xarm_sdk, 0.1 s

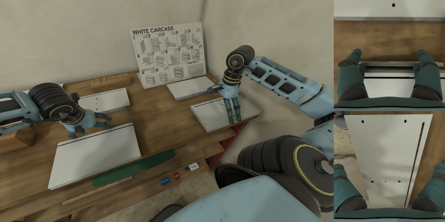R 313 -471 42, 0 0 -100, 97 -24 0, 112, tips 19 -93 114, 19 93 114, -19 93 114, -19 -93 114. L 523 22 39, 37 -9 -93, -24 -97 0, 112, tips 19 66 131, 19 -66 131, -19 -66 131, -19 66 131. Base. Head -35 46. Camera 119 -48 438, 57 -40 -72, -57 -82 0
right.set_servo_cartesian([313.0, -470.5, 42.0, -180.0, -0.1, 76.1])
right.set_gripper_position(850)
right.move_thumb(18.8, -93.0, 114.1)
right.move_index(18.6, 93.2, 113.8)
right.move_middle(-18.6, 93.1, 114.0)
right.move_ring(-18.6, -93.0, 114.0)
left.set_servo_cartesian([523.0, 21.8, 39.1, -179.8, -22.1, -14.0])
left.set_gripper_position(850)
left.move_thumb(18.6, 66.1, 131.0)
left.move_index(18.6, -66.1, 131.0)
left.move_middle(-18.6, -66.0, 131.3)
left.move_ring(-18.6, 65.9, 131.0)
base.move(0.0, 0.0, 0.0)
head.move(-35.0, 46.2)

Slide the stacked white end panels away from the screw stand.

right.set_servo_cartesian([312.7, -470.4, 42.3, -180.1, 0.0, 76.1])
right.move_thumb(18.8, -92.8, 113.6)
right.move_index(18.6, 93.1, 113.8)
right.move_middle(-18.6, 93.4, 113.7)
right.move_ring(-18.6, -93.7, 113.5)
left.set_servo_cartesian([503.0, 33.1, 39.7, -179.8, -22.0, -14.1])
left.move_middle(-18.6, -66.1, 131.0)
left.move_ring(-18.6, 66.3, 130.7)
base.move(0.0, 0.1, 0.0)
